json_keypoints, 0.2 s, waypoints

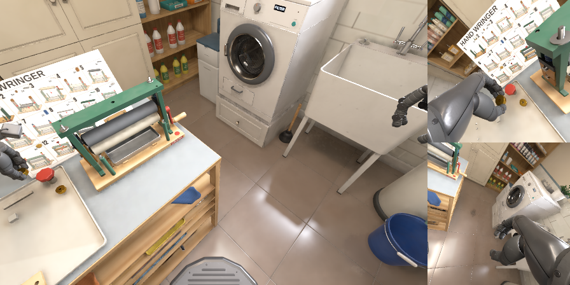R 334 -397 1162, 0 0 -100, 94 34 0, 33, tips 15 23 125, 24 70 126, 6 71 126, -10 40 66, -21 39 60. L 333 508 1000, -1 1 -100, -77 -64 0, 18, tips 15 -30 124, 24 -62 125, 6 -64 125, -10 -43 56, -22 -42 51. Base. Head 0 50. Camera 69 0 1439, 64 0 -77, 0 -100 0
{"right": {"points": [334.2, -396.8, 1282.5, 309.4, -405.8, 1162.5, 358.9, -387.7, 1162.5], "thumb": [15.1, 22.9, 124.7], "index": [24.1, 70.4, 125.6], "middle": [6.3, 70.8, 125.7], "ring": [-10.1, 40.3, 66.2], "little": [-21.2, 39.0, 59.6]}, "left": {"points": [333.4, 507.6, 1120.3, 317.9, 496.1, 1000.3, 347.3, 520.5, 1000.3], "thumb": [14.8, -30.1, 124.0], "index": [24.0, -62.3, 125.4], "middle": [5.9, -64.2, 124.9], "ring": [-10.0, -42.5, 55.9], "little": [-21.9, -41.6, 50.8]}, "base": [0.0, 0.0, 0.000], "head": [-0.001, 0.873]}

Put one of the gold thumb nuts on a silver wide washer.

{"right": {"points": [334.0, -396.9, 1282.5, 309.1, -405.9, 1162.5, 359.0, -387.7, 1162.6], "thumb": [15.2, 22.9, 124.7], "ring": [-10.2, 40.3, 65.9], "little": [-21.4, 39.4, 59.1]}, "left": {"points": [352.1, 481.5, 1166.0, 341.7, 474.7, 1046.1, 361.3, 487.7, 1046.0], "thumb": [18.6, -56.8, 114.0], "index": [21.6, -48.7, 120.4], "middle": [5.5, -52.2, 119.8], "ring": [-10.2, -43.0, 55.8], "little": [-21.5, -41.7, 50.7]}, "base": [0.0, 0.1, 0.000]}
